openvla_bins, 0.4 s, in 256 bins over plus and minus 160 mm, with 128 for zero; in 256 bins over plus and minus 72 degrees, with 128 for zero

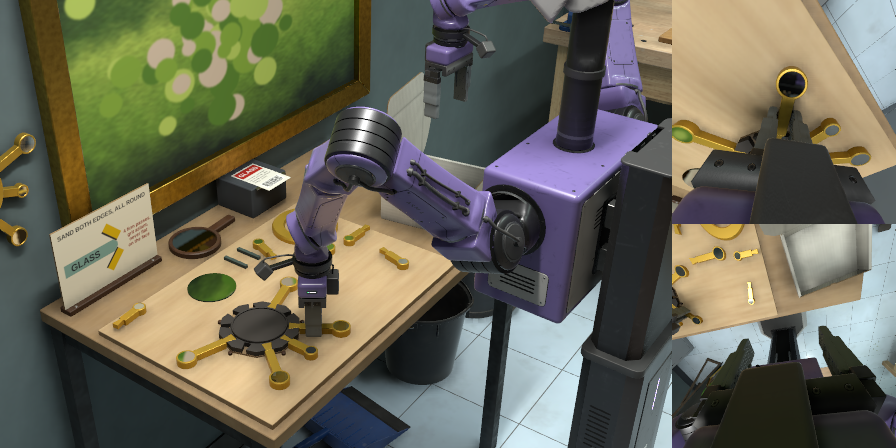R 215 -236 1746, 1 86 52, 62 -41 67, 94. L -40 185 1645, 0 86 52, -1 52 -86, 21. Base. Camera 1035, -1 -86 -52

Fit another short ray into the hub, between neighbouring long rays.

128 128 128 128 128 128 255 130 105 117 128 129 128 57 128 128 128
